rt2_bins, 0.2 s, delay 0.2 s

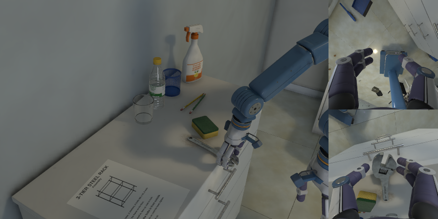R 697 -123 876, 5 -9 -99, 82 57 -1, 61, tips 0 -40 145, 12 39 146, -12 38 147. L 659 225 1017, 0 0 -100, 0 -100 0, 58, tips 0 44 146, 12 -31 147, -12 -31 147. Camera 1108 636 1623, -19 -81 -56, -98 22 2

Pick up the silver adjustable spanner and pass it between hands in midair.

0 128 128 128 128 128 128 130 128 128 128 128 128 128 128 128 128 128 128 128 128 128 128 164 128 127 127 128 131 127 128 131 127
